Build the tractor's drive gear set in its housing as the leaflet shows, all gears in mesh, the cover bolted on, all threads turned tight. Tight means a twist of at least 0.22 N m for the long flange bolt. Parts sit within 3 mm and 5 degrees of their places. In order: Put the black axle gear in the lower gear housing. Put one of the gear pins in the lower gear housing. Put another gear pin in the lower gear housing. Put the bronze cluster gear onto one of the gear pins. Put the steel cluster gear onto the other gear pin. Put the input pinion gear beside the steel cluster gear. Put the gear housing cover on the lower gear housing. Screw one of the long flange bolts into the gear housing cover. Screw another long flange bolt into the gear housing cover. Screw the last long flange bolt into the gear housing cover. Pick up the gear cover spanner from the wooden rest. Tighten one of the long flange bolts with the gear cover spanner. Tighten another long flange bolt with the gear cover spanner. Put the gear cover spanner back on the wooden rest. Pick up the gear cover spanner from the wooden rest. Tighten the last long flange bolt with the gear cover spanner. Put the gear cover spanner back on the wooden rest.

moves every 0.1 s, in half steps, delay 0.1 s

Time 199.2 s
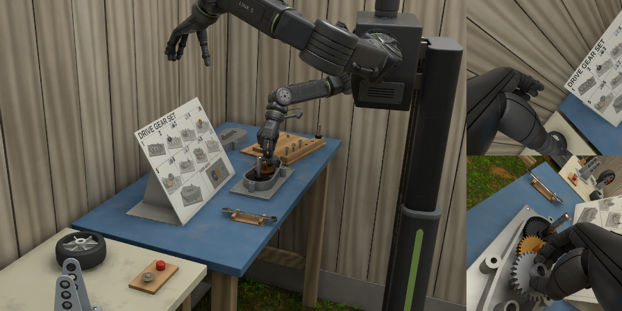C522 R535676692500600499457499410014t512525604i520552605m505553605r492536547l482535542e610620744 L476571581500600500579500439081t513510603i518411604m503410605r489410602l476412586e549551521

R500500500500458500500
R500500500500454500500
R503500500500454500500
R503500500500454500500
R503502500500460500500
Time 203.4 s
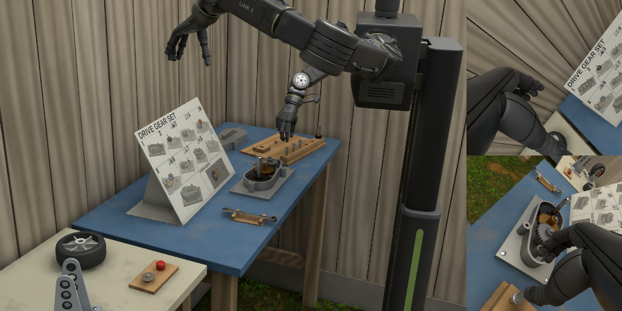C522 R554669720500600498447499415041t512512605i520566605m505566606r492534556l482533550e623588760 L476571581500600500579500439081t513510603i518411604m503410605r489410602l476412586e549552521

R558500588501548499500
R558500591503550497500
R555502588504546499500
R552500583504542499500
R551500575503538500500
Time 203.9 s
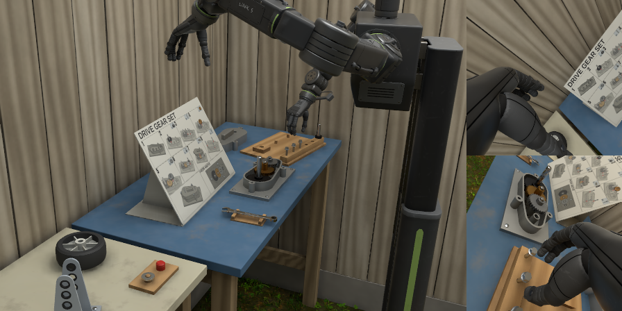C522 R565669737500600499423499436041t512512605i520566605m506566606r492534556l482533550e623566763 L476572581500600500579500439081t513510603i518411604m503410605r489410602l476412586e549552521

R553500571501538499500
R553500568500540500500
R554502573500542500500
R557502576500546500500
R559504581500548500500
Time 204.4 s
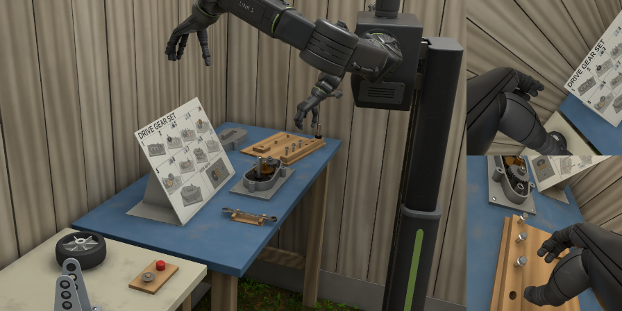C522 R574669752500600500409500459041t512512605i520566605m506566606r492534556l482533550e635564760 L476571581500600500579500439081t513510603i518411604m503410605r489410602l476412586e549552521

R561502583500548500500
R559502581500546500500
R557502578500542500500e555518474
R550500568500530500500e545520478
R539500557e535520481
